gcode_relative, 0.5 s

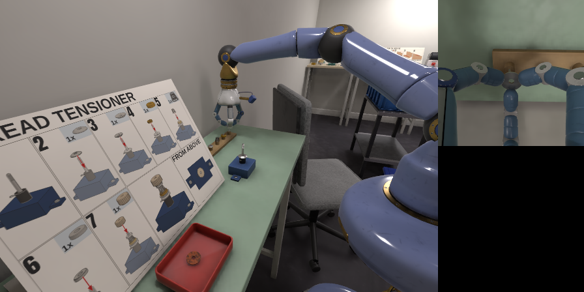R 527 -369 47, -1 -1 -100, 74 67 -1, 20, tips 0 -18 132, 16 9 132, -16 9 132. Base. Camera 438 436 357, 14 -89 -44, -99 -15 -1

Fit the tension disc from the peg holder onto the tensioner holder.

G91 G1 X-17.0 Y60.1 Z44.6 A0.0 B0.0 C0.0 S5.3
